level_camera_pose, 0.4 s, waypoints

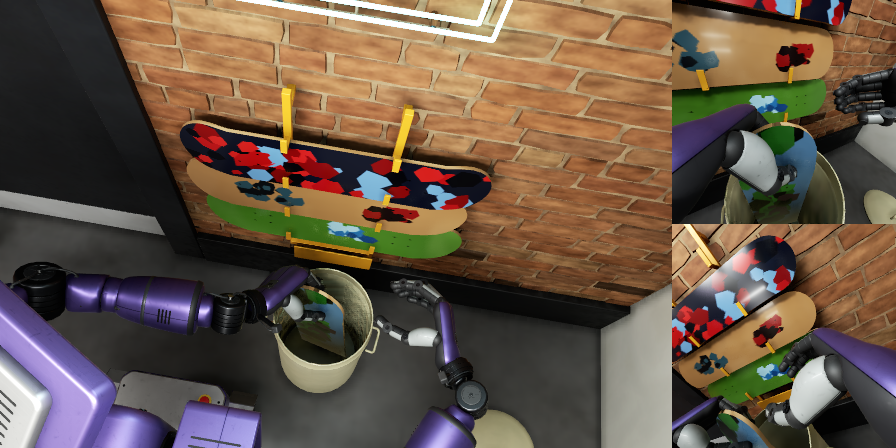R 240 1671 463, -82 37 44, 45 -5 89, 80, tips 26 29 218, 37 134 220, 7 135 219, -22 135 213, -48 139 191. L 49 1787 483, 61 77 -19, -32 2 -95, 4, tips 27 -58 216, 34 -88 218, 7 -88 218, -22 -94 211, -48 -112 190. Camera 2493, 5 92 39, 100 -5 0
R560918366418537544545495589080t500500500i500500500m500500500r500500500l500500500 L512947371561577481468502405004t500500500i500500500m500500500r500500500l500500500

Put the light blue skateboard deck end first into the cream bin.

R561916366418536544546495589079t500501500i500501500m500499501 L509950352563577488467513406000t504472491i500524489m500503498
